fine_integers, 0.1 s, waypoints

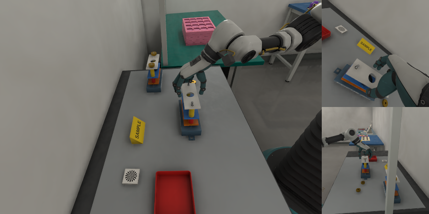R 533 -474 145, -1 0 -100, 80 -60 0, 65, tips 15 7 125, 24 87 126, 6 87 125, -10 41 66, -21 39 59. Base. Camera 898 -111 538, -39 -63 -67, -81 58 -7
53286,-47443,14453,-28059,-14087,77,6497,1487,684,12457,2352,8674,12556,647,8687,12499,-971,4054,6572,-2141,3939,5931,0,0,0

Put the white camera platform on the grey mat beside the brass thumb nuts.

53193,-47440,13656,-28065,-14100,-17,5511,1492,1342,12458,2351,8155,12558,645,8087,12505,-976,4061,6486,-2123,3940,5905,-2,41,0
